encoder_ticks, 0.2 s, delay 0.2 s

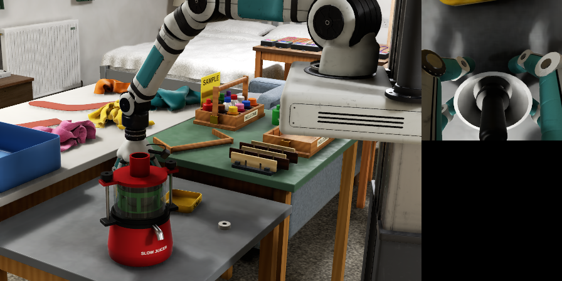R joints 31 82 61 0 37 -52, 599 -327 26, 0 0 -100, 94 35 0, 73, tips 0 -44 146, 42 -13 147, 27 36 146, -27 36 146, -41 -13 146. Torso joints 839. Base. Camera 100 1291 712, 16 -94 -31, -98 -18 3
2404,2978,2745,2049,2469,1456,73,0,-44,146,42,-13,147,27,36,146,-27,36,146,-41,-13,146,839,0,0,2048

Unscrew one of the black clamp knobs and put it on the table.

2404,2882,2831,2049,2479,1456,92,0,-54,146,52,-16,147,32,44,146,-32,44,146,-52,-17,146,839,0,0,2048
